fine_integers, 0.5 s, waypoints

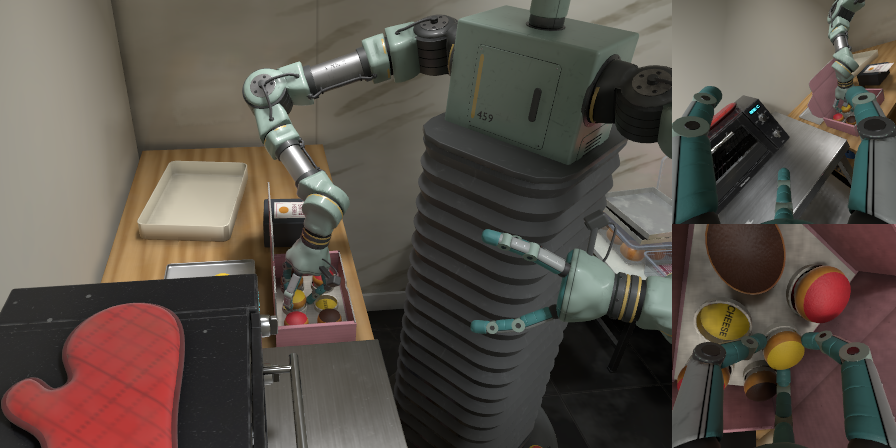R 416 -247 40, 20 -16 -97, 75 -61 26, 44, tips 0 -30 146, 27 15 146, -26 14 147. L 453 200 388, 34 -94 -7, -94 -33 -4, 142, tips 0 82 147, 71 -41 147, -71 -41 147. Base. Camera 1061 483 870, -60 -58 -55, -70 71 3
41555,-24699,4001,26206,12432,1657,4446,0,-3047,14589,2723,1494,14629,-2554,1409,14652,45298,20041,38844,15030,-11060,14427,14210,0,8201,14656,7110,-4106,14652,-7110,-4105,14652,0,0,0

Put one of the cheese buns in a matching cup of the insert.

41559,-24697,4027,26219,12431,1699,5249,0,-3490,14613,3159,1735,14660,-3004,1665,14689,45315,20053,38825,15032,-11068,14432,14210,0,8202,14656,7110,-4106,14652,-7110,-4105,14652,18,-8,2
